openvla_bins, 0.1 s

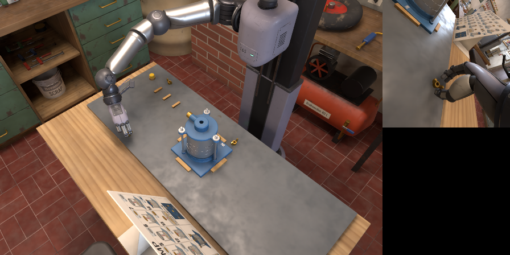R -243 7 1087, 2 62 78, 38 72 -58, 26, tips 13 20 104, 20 58 105, 5 59 105, -8 34 55. Base. Camera 1755, -3 -62 -78

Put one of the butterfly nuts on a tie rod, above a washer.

128 131 131 129 128 128 82 128 128 128 128 128 128 128 128 128 128 128 128 128 128 128
